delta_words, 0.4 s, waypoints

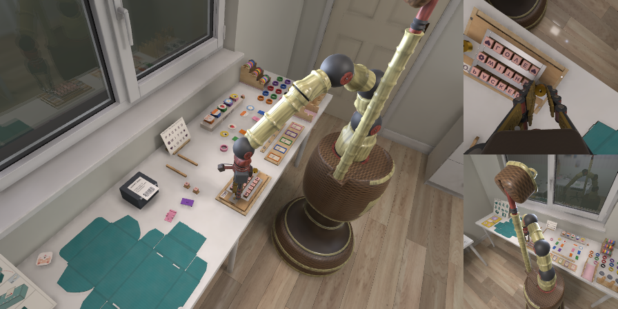R 101 1012 745, 1 100 0, 6 0 -100, 23. Base. Camera 1085, 5 72 69, 100 -7 0

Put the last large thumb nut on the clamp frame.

R left 14 down 5 near 5 tipaway 0 close 7 B500500500
